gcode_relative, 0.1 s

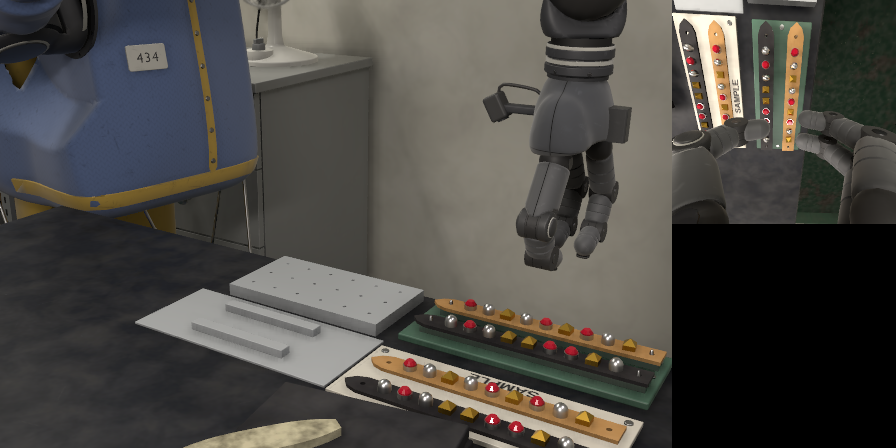R 943 -113 103, -1 0 -100, -17 99 0, 32, tips 0 -28 158, 15 26 160, -15 26 160. Base. Camera 1312 -801 396, -66 68 -32, 72 70 0

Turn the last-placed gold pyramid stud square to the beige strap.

G91 G1 X15.2 Y5.3 Z-11.1 A0.1 B-0.1 C-0.4 S24.7
M100 (thumb) 0.0 2.7 -0.1
M100 (index) 0.0 1.3 -0.2
M100 (middle) 0.0 1.3 -0.2
